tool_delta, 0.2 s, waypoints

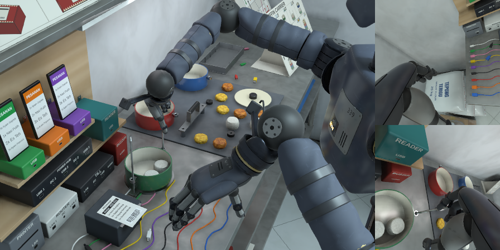R -69 766 1138, 23 97 9, -39 1 92, 40, tips 15 9 124, 15 84 125, 6 43 74, -10 40 66, -21 39 60. L 49 598 597, 0 100 0, 100 0 9, 96, tips 15 12 123, 21 -106 124, 4 -106 125, -13 -107 122, -28 -104 102. Base. Camera 973, 1 56 83, 100 -2 0

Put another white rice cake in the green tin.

R440521457494498482501t500500500i500500500m500500499r500500500l500500500 L499501499 B500500500
